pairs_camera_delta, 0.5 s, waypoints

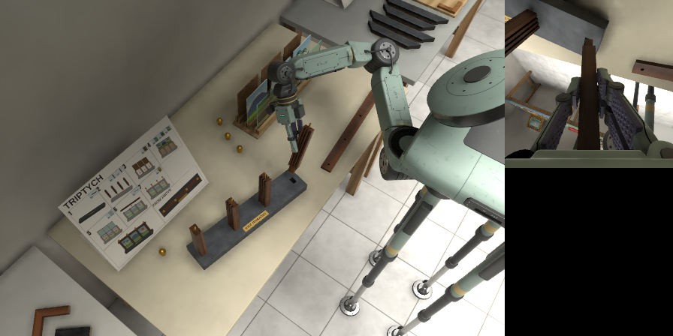R 146 -75 1451, 24 88 41, 56 -46 69, 21. Base. Camera 1360, 0 -53 -85

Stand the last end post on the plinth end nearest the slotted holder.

position x=-14 y=+32 z=-24 rotation rx=+11.7 ry=+17.0 rz=+2.6 grip=-11 | base forward=+0 left=+0 turn_left=+0.0
